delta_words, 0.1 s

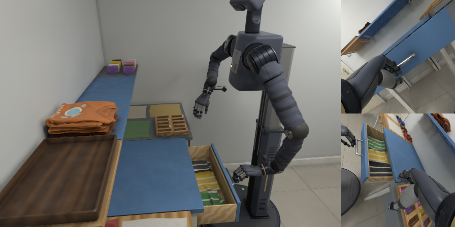R 191 627 1380, -9 100 -1, -55 -6 -84, 80, tips 15 -1 125, 21 94 126, 4 94 125, -13 95 122, -27 92 108. L 338 861 1029, -60 80 0, 80 60 -1, 7, tips 15 -36 125, 21 -58 125, 4 -58 125, -13 -59 121, -28 -61 109. Base. Camera 1556, -1 41 91, 100 2 0

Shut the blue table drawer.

R right 0 close 1t500500500i500500500m500500500r500500500l499503498 L left 19 up 1 near 2 tipaway 0 open 2t500500500i500500500m500496502r500501500 B500500500
